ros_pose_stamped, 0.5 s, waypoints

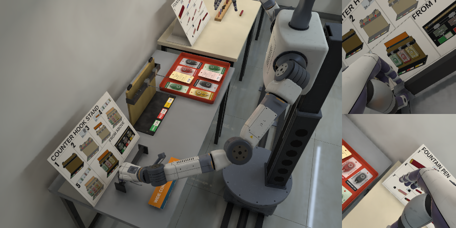R 348 -519 357, 0 0 -100, 100 0 0, 96, tips 15 -12 123, 21 106 124, 4 106 125, -13 107 122, -28 104 102. L 682 511 54, 38 -7 -92, -90 19 -38, 8, tips 15 -30 124, 16 -62 125, 6 -44 65, -9 -41 58, -21 -41 52. Base. Camera 343 1162 1182, 14 -68 -72, -98 -19 0
right_pose: {position: {x: 0.3484, y: -0.5188, z: 0.3574}, orientation: {x: 0.707, y: 0.707, z: 0.000, w: 0.000}}
right_gripper: {position: 0.0960}
right_thumb: {thumb_x: 0.0149, thumb_y: -0.0120, thumb_z: 0.1231}
right_index: {index_x: 0.0211, index_y: 0.1056, index_z: 0.1242}
right_middle: {middle_x: 0.0039, middle_y: 0.1063, middle_z: 0.1253}
right_ring: {ring_x: -0.0126, ring_y: 0.1067, ring_z: 0.1216}
right_little: {little_x: -0.0282, little_y: 0.1044, little_z: 0.1022}
left_pose: {position: {x: 0.6825, y: 0.5114, z: 0.0536}, orientation: {x: -0.619, y: 0.761, z: -0.151, w: 0.125}}
left_gripper: {position: 0.0078}
left_thumb: {thumb_x: 0.0151, thumb_y: -0.0301, thumb_z: 0.1239}
left_index: {index_x: 0.0159, index_y: -0.0617, index_z: 0.1252}
left_middle: {middle_x: 0.0064, middle_y: -0.0441, middle_z: 0.0652}
left_ring: {ring_x: -0.0094, ring_y: -0.0407, ring_z: 0.0578}
left_little: {little_x: -0.0214, little_y: -0.0406, little_z: 0.0524}
base: {forward: 0.0000, left: 0.0000, turn_left: 0.000}

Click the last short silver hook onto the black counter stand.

right_pose: {position: {x: 0.3483, y: -0.5190, z: 0.3573}, orientation: {x: 0.707, y: 0.707, z: 0.000, w: 0.000}}
left_pose: {position: {x: 0.6763, y: 0.4999, z: 0.1014}, orientation: {x: -0.613, y: 0.765, z: -0.155, w: 0.122}}
left_gripper: {position: 0.0000}
left_thumb: {thumb_x: 0.0158, thumb_y: -0.0400, thumb_z: 0.1214}
left_index: {index_x: 0.0174, index_y: -0.0509, index_z: 0.1220}
left_middle: {middle_x: 0.0064, middle_y: -0.0451, middle_z: 0.0632}
left_ring: {ring_x: -0.0104, ring_y: -0.0417, ring_z: 0.0568}
left_little: {little_x: -0.0212, little_y: -0.0408, little_z: 0.0521}
